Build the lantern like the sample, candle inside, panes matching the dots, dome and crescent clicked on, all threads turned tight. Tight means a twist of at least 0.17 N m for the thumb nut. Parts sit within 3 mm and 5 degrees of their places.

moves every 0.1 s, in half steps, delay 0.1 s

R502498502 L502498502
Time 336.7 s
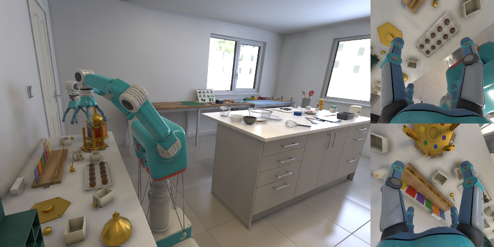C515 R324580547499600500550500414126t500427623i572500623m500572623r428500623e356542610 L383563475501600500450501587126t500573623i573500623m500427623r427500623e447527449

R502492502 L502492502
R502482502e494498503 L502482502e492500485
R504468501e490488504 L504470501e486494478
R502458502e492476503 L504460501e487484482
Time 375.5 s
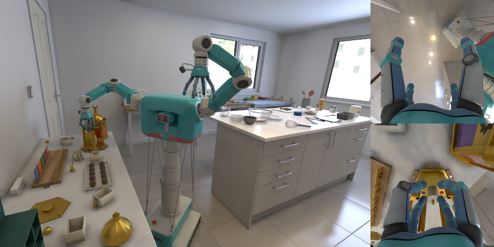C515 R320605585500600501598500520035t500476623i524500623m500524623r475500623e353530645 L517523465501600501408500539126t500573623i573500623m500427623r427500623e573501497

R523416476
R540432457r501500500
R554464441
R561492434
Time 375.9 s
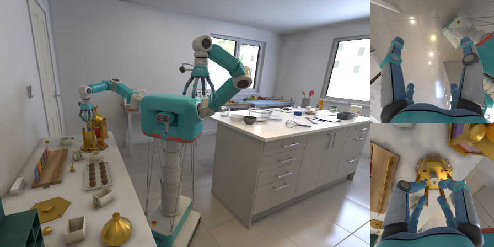C515 R328589576500600501598500520036t500475623i525500623m500525623r475500623e353530644 L517523465501600501408500539126t500573623i573500623m500427623r427500623e573501497

R557504438
R547506450
R533506465
R521504479
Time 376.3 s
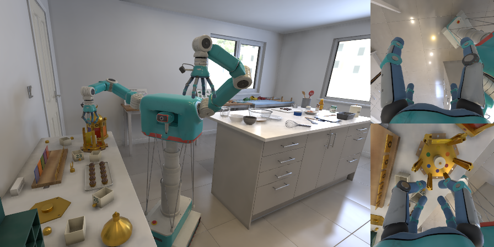C515 R338590565500600501598500520036t500475623i525500623m500525623r475500623e347530636 L517523465501600501408500539126t500573623i573500623m500427623r427500623e573501497

R511500490
hold
hold
hold
B502500503
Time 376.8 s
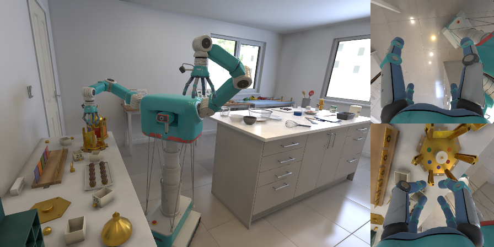C515 R340590564500600501598500520036t500475623i525500623m500525623r475500623e347530635 L517523465501600501408500539126t500573623i573500623m500427623r427500623e573501497

B508500511
B517500524
R501498494 B526501536
L501500496 B533501548
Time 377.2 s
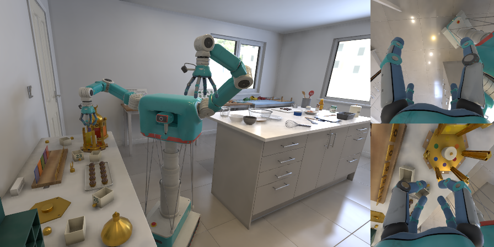C515 R338590549500600501597500526036t500475623i525500623m500525623r475500623e341530621 L521523461501600501406500534126t500573623i573500623m500427623r427500623e575501496

B540502557
B547504564
L501500496 B552505569
R501498496 B555505572
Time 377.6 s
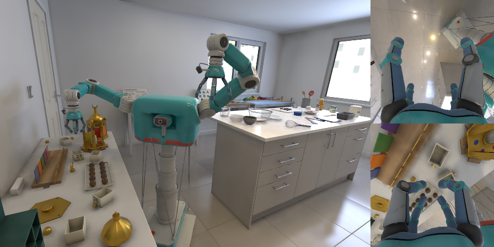C515 R341590504500600501590500544036t500475623i525500623m500525623r475500623e330530574 L537523452501600501401500515126t500573623i573500623m500427623r427500623e583501497

B556506571
R500498500 B557508566
B556510559
B553510552
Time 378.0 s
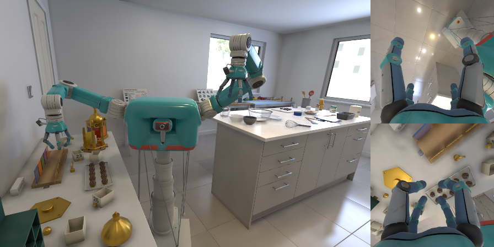C515 R356590447499600501576500565036t500475623i525500623m500525623r475500623e327530513 L559523446500600501401500490126t500573623i573500623m500427623r427500623e592502501

B548511545
R499498504 B543513536
B536514527
B528515517
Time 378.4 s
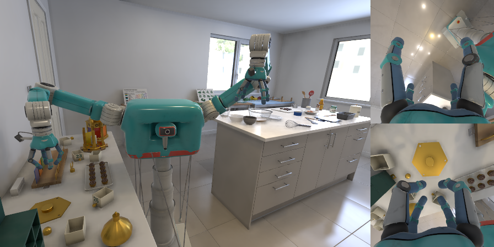C515 R375590407499600501563500578036t500475623i525500623m500525623r475500623e335530467 L574523443500600501404500472126t500573623i573500623m500427623r427500623e597502504

R497496505 L496496503 B519516506
R495496507 B510517494
hold
hold
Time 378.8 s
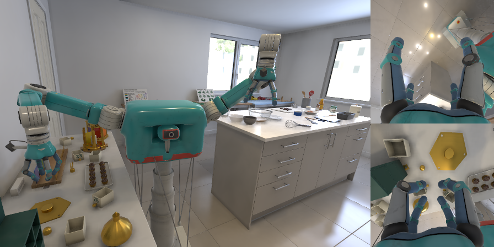C515 R379590398499600501561500579036t500475623i525500623m500525623r475500623e337530457 L578523439500600501405500469126t500573623i573500623m500427623r427500623e599501500

hold
L502498500
hold
hold
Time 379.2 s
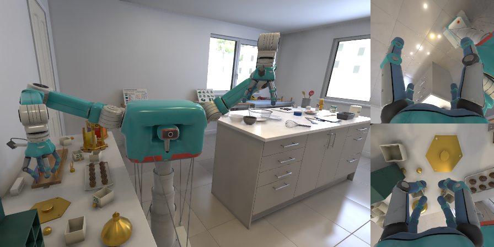C515 R378590400499600501562500579036t500475623i525500623m500525623r475500623e337530459 L577523439500600501404500470126t500573623i573500623m500427623r427500623e599501499

hold
B500500497
B500500487
B498500472
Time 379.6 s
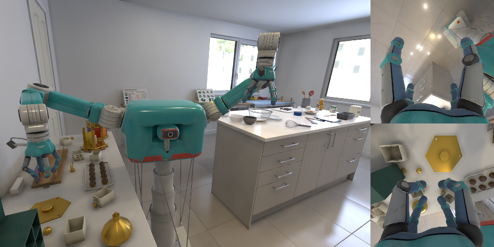C515 R376590401499600501563500578036t500475623i525500623m500525623r475500623e337530461 L576523436500600501404500472126t500573623i573500623m500427623r427500623e599501497

R497498505 B497499456
L497496505 B497498445
R498498500 L497498496 B498496437
B499496433
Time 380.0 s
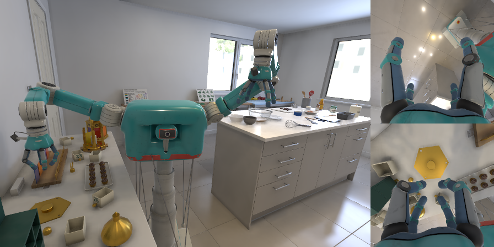C515 R362590418499600501574500567036t500475623i525500623m500525623r475500623e332530483 L565523423500600501401500487126t500573623i573500623m500427623r427500623e597501479

R500498502 B500495435
B500493445
B500491458
R500498498 L500498500 B500490472
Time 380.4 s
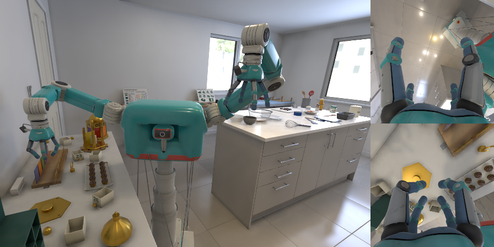C515 R351591438500600501584500554036t500475623i525500623m500525623r475500623e332530507 L552523409500600501400500503126t500573623i573500623m500427623r427500623e593501459

L502498502
R504496497 L505498503
hold
hold
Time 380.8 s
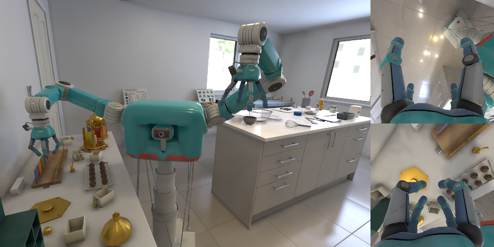C515 R350590440499600501585500553036t500475623i525500623m500525623r475500623e332530509 L551523409500600501400500505126t500573623i573500623m500427623r427500623e592501457

hold
hold
hold
hold
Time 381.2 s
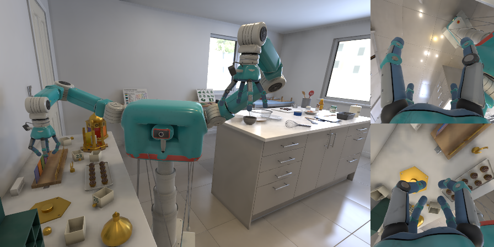C515 R350590440499600501585500553036t500475623i525500623m500525623r475500623e332530510 L551523408500600501400500505126t500573623i573500623m500427623r427500623e592501457

hold
B500500500
B500500497
B503500490
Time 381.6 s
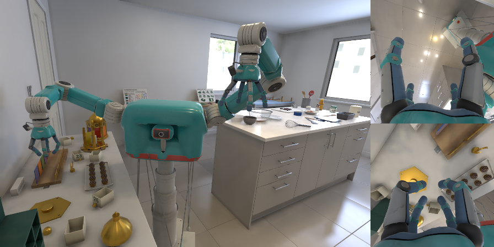C515 R350590441499600501585500552036t500475623i525500623m500525623r475500623e332530511 L550523408500600501400500505126t500573623i573500623m500427623r427500623e592501457

B504500480
B504499471
R498498502 L498498500 B505499461
B506498454
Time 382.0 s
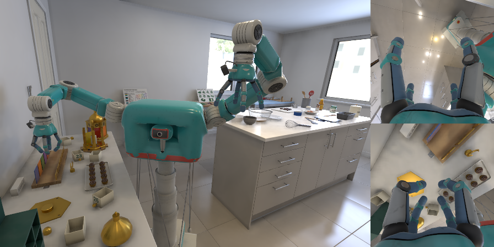C515 R345590451499600501590500544036t500475623i525500623m500525623r475500623e334530522 L542523401500600501401500514126t500573623i573500623m500427623r427500623e588501445

L498498498 B506496448
R500498500 B506495441
L500498500 B507494436
R500498502 B508492433
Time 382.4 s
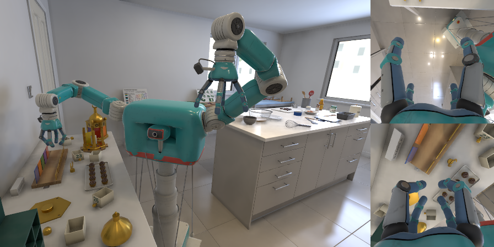C515 R339590474500600501596500527036t500475623i525500623m500525623r475500623e341530545 L522523387501600501405500533126t500573623i573500623m500427623r427500623e576501422

B508490430
B508489430
B508487430
B508484432
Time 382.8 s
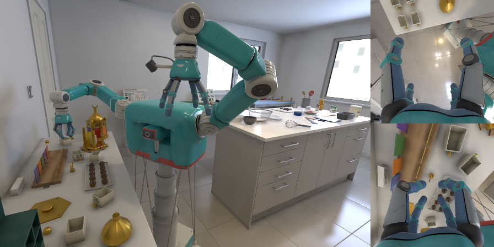C515 R336590503500600501600500503036t500475623i525500623m500525623r475500623e355530572 L493523375501600501416500554126t500573623i573500623m500427623r427500623e553501396

L498498500 B507483434
R498498500 B506481441
B506479446
B505476452
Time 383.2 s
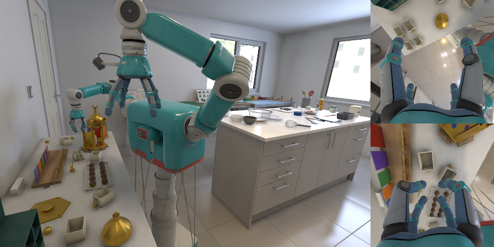C515 R340590531500600501598500480036t500475623i525500623m500525623r475500623e375530594 L463523370501600501431500572126t500573623i573500623m500427623r427500623e526501376

B504475459
B503473466
B502471475
R500498498 L502498500 B500470484
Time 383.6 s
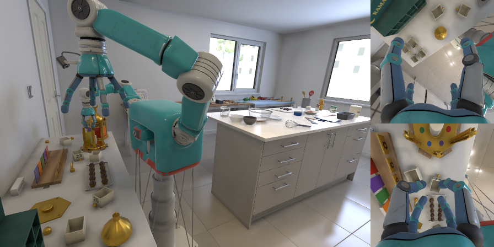C515 R345590548500600501594500465036t500475623i525500623m500525623r475500623e390530605 L442523370501600500443500582126t500573623i573500623m500427623r427500623e506501367

B498469491
R502496500 B497468492
hold
hold
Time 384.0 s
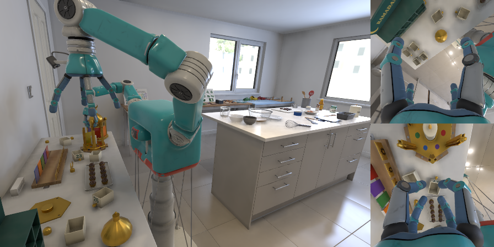C515 R346590550501600501593500463036t500475623i525500623m500525623r475500623e391530605 L439523369501600500445500583126t500573623i573500623m500427623r427500623e503501365

hold
hold
R493500497500496500500 B500500500
R483504493500490500500
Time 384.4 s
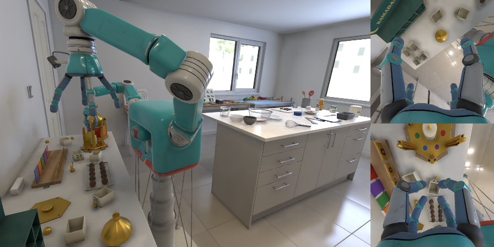C515 R346590550501600501593500463036t500475623i525500623m500525623r475500623e391530605 L439523370501600500445500583126t500573623i573500623m500427623r427500623e503501365

R471508482500482500500
R472508490500478500500 L499498504
R470510492498472500500
R459512482498466500500
